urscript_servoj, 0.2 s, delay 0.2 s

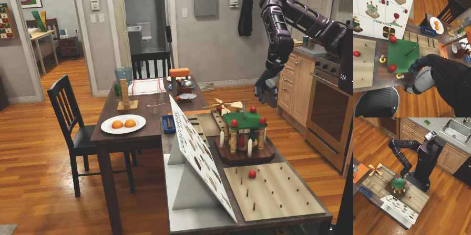R joints 128 25 -128 128 94 -65 132, 383 -63 229, -28 23 -93, 73 -58 -36, 33, tips 12 17 105, 20 62 106, 5 63 105, -8 34 55, -18 33 50. Torso joints 755. Base. Camera 792 913 617, -5 -91 -40, -100 8 -5
servoj([2.2344, 0.4327, -2.2360, 2.2334, 1.6481, -1.1374, 2.2969])
rq_move(149)
set_thumb([0.012, 0.017, 0.105])
set_index([0.020, 0.062, 0.106])
set_middle([0.005, 0.063, 0.105])
set_ring([-0.008, 0.034, 0.055])
set_little([-0.018, 0.033, 0.050])
set_torso([0.755])
set_base([0.000, 0.000, 0.0000])

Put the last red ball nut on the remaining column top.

servoj([2.0493, 0.2547, -2.1430, 1.9727, 1.5222, -0.9599, 1.5522])
rq_move(150)
set_ring([-0.008, 0.034, 0.054])
